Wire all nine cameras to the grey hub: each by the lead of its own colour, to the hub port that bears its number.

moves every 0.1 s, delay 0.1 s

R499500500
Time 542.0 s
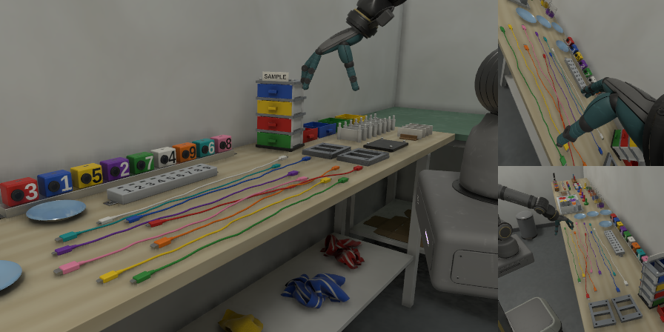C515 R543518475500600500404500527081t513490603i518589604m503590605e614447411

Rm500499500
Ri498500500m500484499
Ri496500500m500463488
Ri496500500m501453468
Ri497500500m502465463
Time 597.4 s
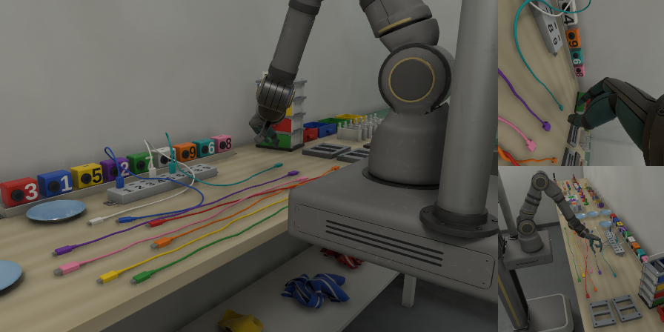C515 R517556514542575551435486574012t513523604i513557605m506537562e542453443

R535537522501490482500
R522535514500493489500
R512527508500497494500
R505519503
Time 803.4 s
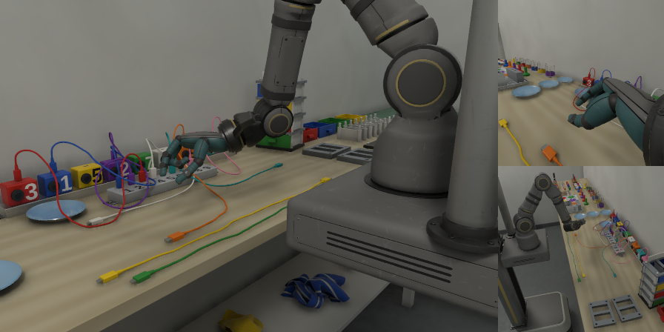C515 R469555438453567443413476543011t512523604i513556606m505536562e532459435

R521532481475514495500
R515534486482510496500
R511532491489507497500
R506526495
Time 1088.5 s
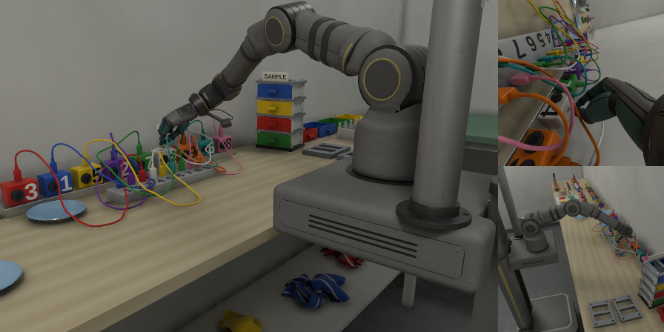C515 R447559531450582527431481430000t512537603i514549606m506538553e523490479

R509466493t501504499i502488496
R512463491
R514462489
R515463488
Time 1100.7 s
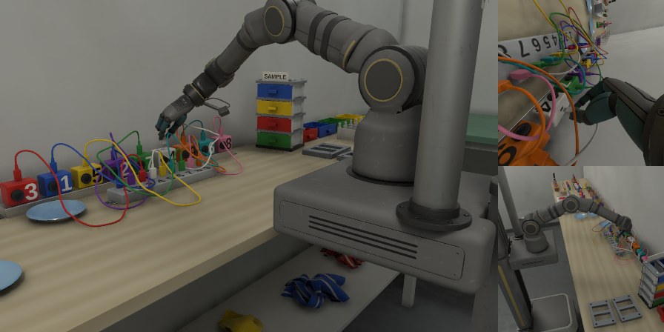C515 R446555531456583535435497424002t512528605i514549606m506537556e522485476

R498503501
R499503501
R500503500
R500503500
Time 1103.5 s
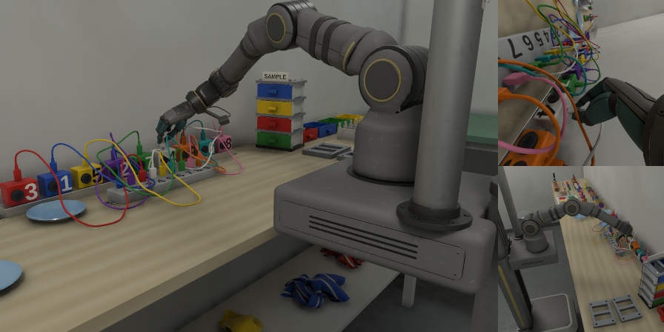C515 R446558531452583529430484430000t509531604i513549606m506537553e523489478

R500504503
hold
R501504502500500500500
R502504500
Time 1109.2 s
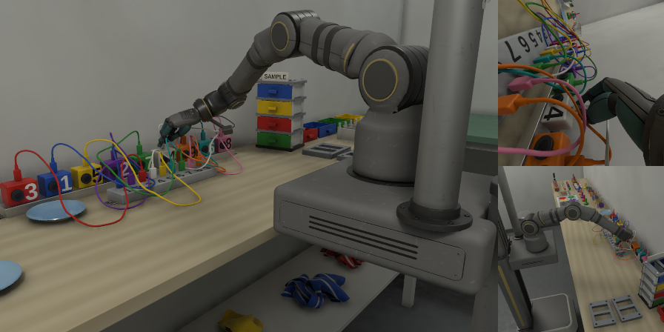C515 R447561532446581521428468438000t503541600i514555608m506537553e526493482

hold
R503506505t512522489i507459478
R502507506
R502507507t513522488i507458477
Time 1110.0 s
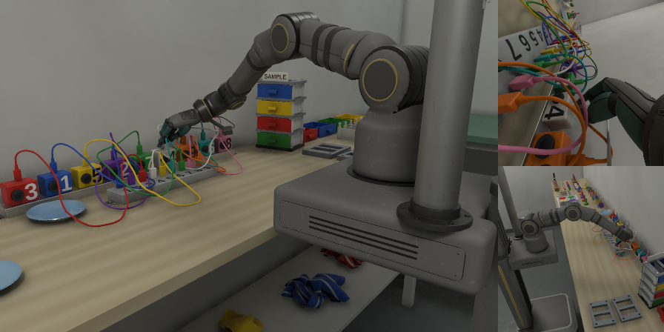C515 R447561532446581521428468438000t503542600i514556608m506538553e526494483

R508506501
R508506501
R507506503
R503506506
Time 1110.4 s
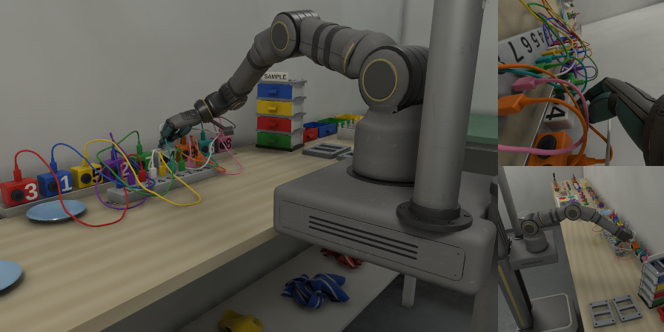C515 R448561532446581521428468438000t503542600i514556608m506538553e526493482

R500506508
R499506509
R500506508
R504506505
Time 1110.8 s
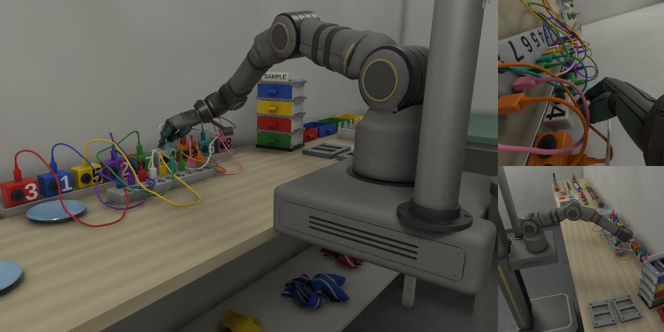C515 R447562532445581521429468438000t503542600i514556608m506538553e526494483

R508506502
hold
hold
R503506506
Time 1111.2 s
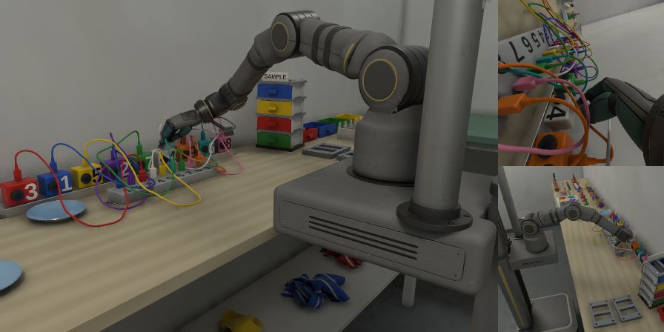C515 R448562532445581521428468438000t502542600i514556608m506538553e526493482

R501506507
R502506507
R503507506
hold
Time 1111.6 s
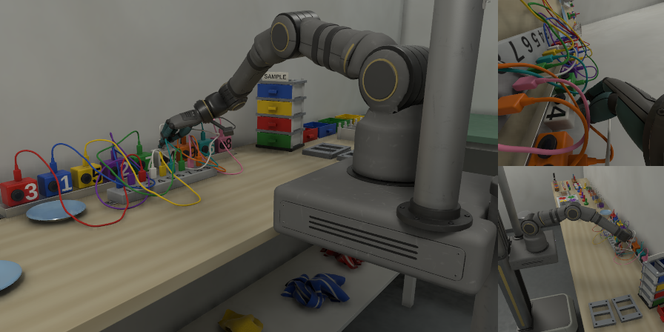C515 R447562532445581521429468438000t502542600i514556608m506538553e526494482

hold
hold
R502503503500500499500t513518491i505460480m500500501
R501501501500500500500t511504499i503475490m500500503
R501500501t509487504i500493497m500499507
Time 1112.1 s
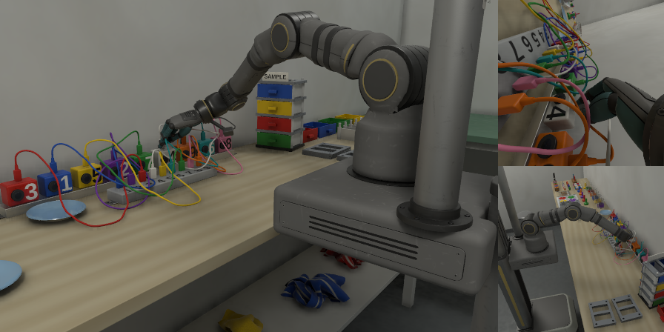C515 R447562532445581521429468438000t502542600i514556608m506538553e526493482

Rt508482504i500501498m500499508
R501499502t510484503i501502498
R501498501500500499500t507488501m500499503
R500498500502498497500t507488502m500500502
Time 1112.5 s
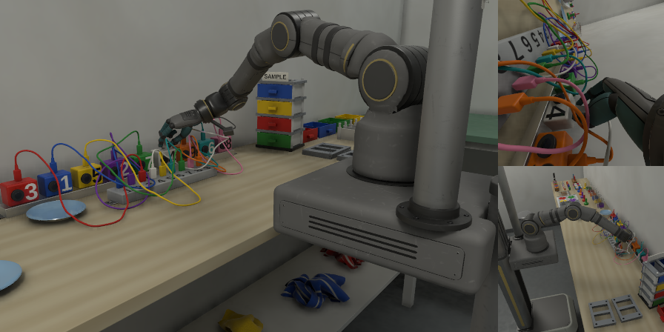C515 R448561532445581521429468438005t509529603i513556606m506537561e526493482

R498497500504497493500
R495494499508494488500t505490501
R493492498510492485500t505492501
R493491498511492485500t503494501
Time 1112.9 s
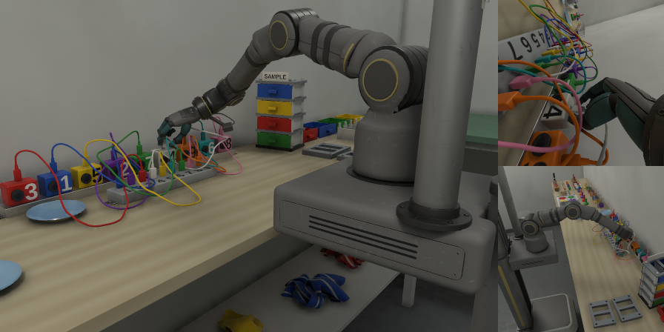C515 R447560532449583523429474435013t514521604i513557605m506536562e525492481

R493491498509493487500t499501500
Rt496505500
R498496500503498495500t496506500
hold
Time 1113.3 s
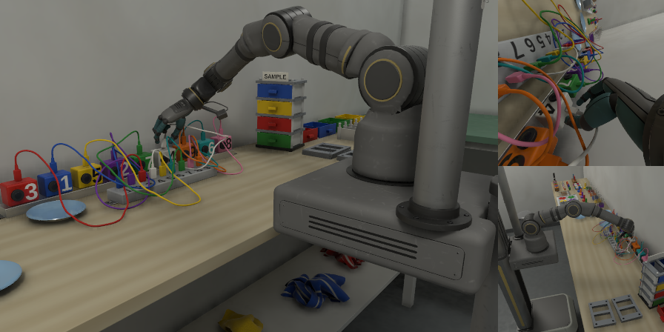C515 R445558532459587528432491428016t515518605i513557605m506537563e521492478

R500499500
hold
hold
hold
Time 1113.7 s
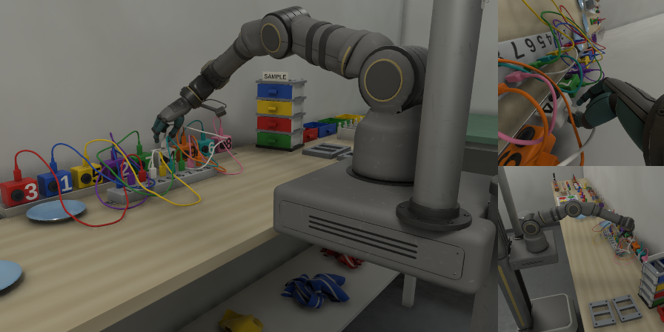C515 R445558532461588528432493427012t513522605i513557605m506537563e520492478

hold
R501500501498500502500t500506500i500497501
R502500501496500504500
R502500502494500505500t500506499i500496500
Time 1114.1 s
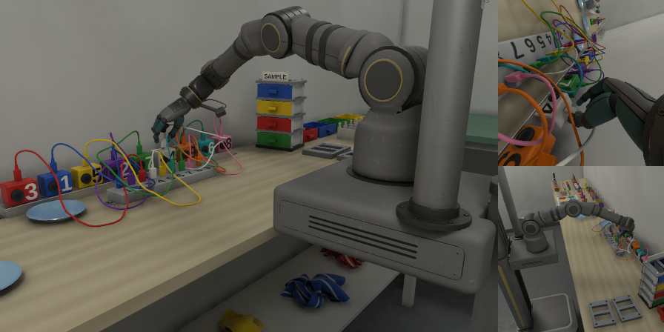C515 R445558532461588528432493427011t513523605i513556605m506537563e521492478

R502499502495500505500t500501500i500493500
R502499502496500503500
Ri500494500
R501500500t500501499i501493499
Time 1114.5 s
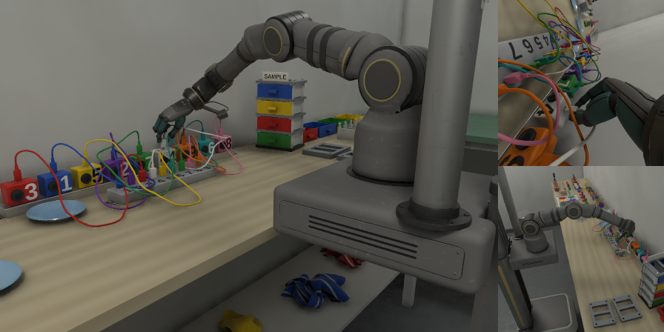C515 R446558532457587524432486428005t513526605i513550606m506537563e522494480

Rt501511497i502489497m500500499
R500501499t503527489i505475487m500500497
R499502499500501500500t505540479i508465476
R499504499500502500500t506541475i509463472m500500497
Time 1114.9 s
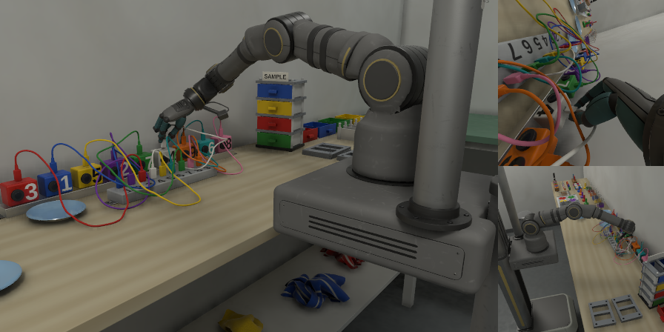C515 R446558532456587523432485428002t513527605i514547606m506537562e522495480

R500505499499503500500t506541475m500500497
R500507500499504500500t507541475
R501507500499504500500t507541475i509463472m500500497
R501507501499503500500
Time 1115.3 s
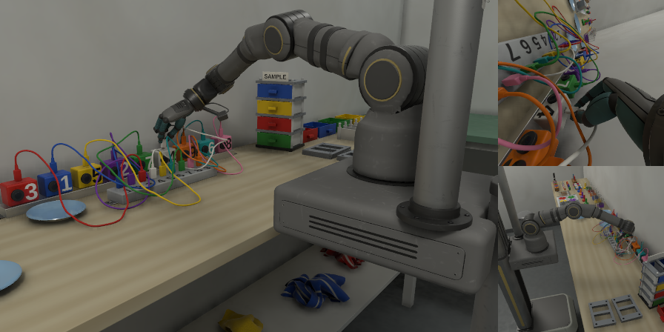C515 R445558532456587523431484430001t510528604i514546605m506537558e522494479

hold
R501506502i509461472m500500498
hold
hold
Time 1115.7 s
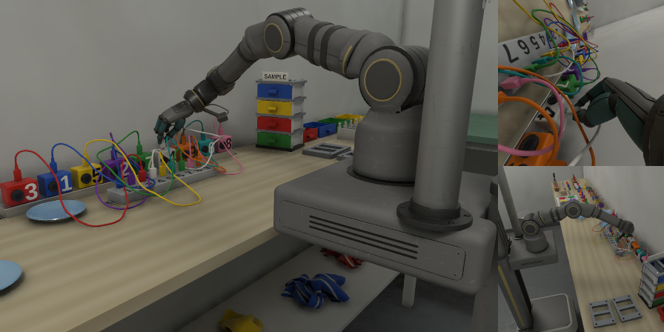C515 R445558531456587524429483432000t507530603i514547606m506537556e522493479

Rt511538477m500500498
hold
hold
hold
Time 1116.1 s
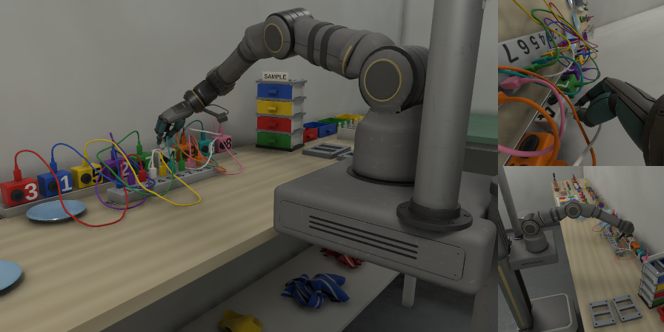C515 R445559531456587524429483432000t507532603i513549606m506537554e522493479

hold
Rt512535478i510458470m500501499
hold
hold
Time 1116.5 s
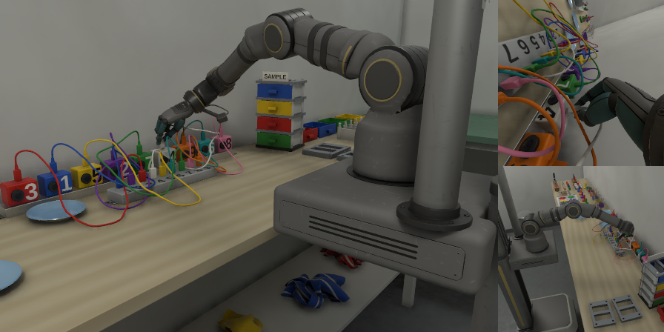C515 R445559531456587523429483432000t506534602i513550607m506537553e522493479

R503505503499501500500
R504506504498502501500
R506506504497502502500
R507506503497503502500
R507506503t512533480
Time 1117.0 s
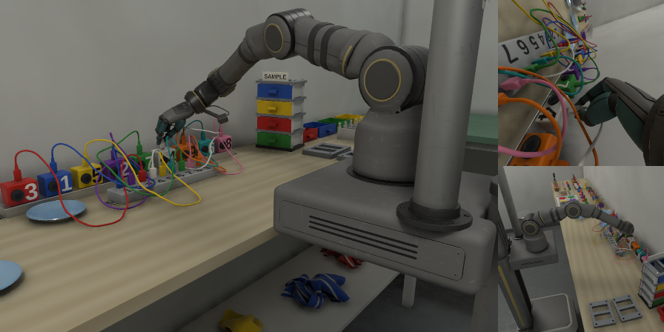C515 R446559531455587523428481433000t506534602i513551607m506538552e522493480

Rt512534479i510456470
R501507504
R498507506
R498507506500500499500
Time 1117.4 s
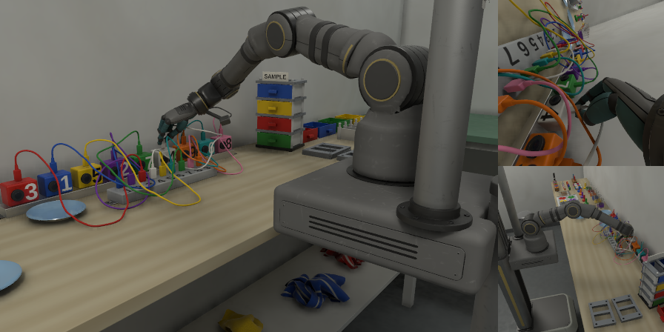C515 R447559531454586522428478435000t506536602i513553607m506538552e523492480

hold
R503506503
R506505500
R507505499i510452469
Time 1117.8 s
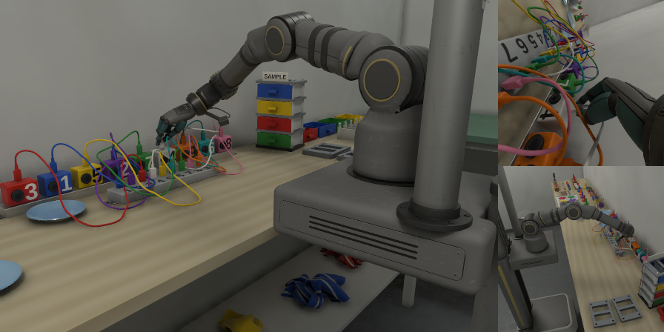C515 R446560532454586521428478435000t505539601i513554607m506538552e523494481

R505503500
R501503504
R498503506
hold
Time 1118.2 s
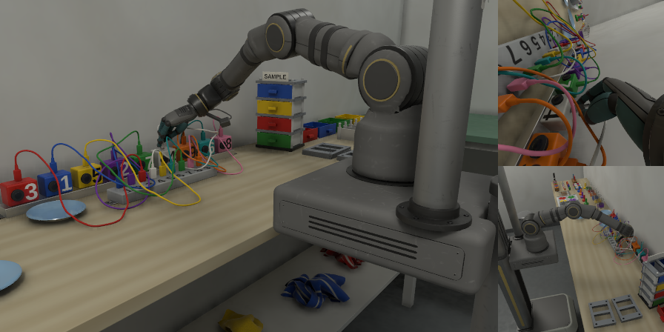C515 R446560532454586521428478435000t503541600i514554607m506538552e523493480

R500503505
R503503503
R504503502
hold
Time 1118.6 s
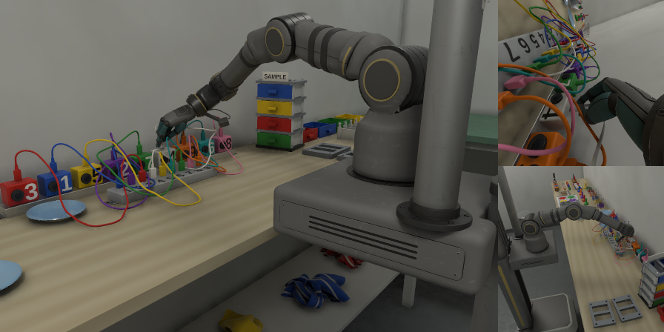C515 R446561532454586521428478435000t503541600i514555607m506538552e523495481

hold
hold
hold
R502502502t514523486i507455473m500499501
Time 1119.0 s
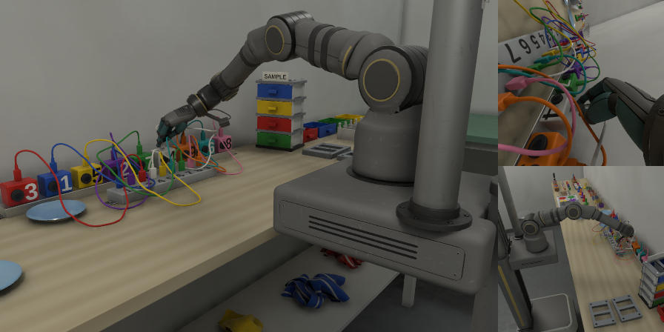C515 R446561532454586521428478435000t503542599i514555607m506538552e523494480

R501500501500500500500t511509496i503471487m500500502
Rt510490503i500493496m500498506
R502500501t509483504i499502498m499499509
R502500502t510483504i498503498
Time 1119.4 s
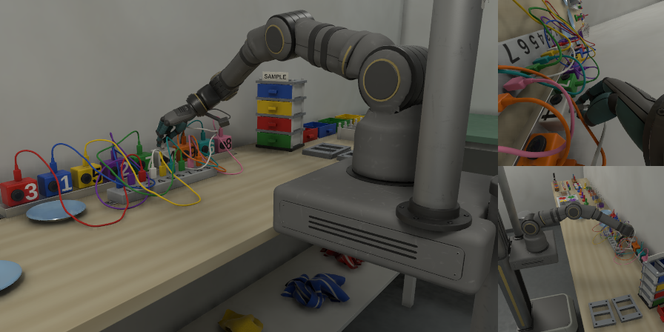C515 R446560532454586521428478435000t506534602i514553606m506537556e523494480

R501498501t507487502i498502499m500500502
R500495501503498498500t502495501i498501499m500500502
R500493500506496496500t501498500
R499490500510492493500t499500500i499500500
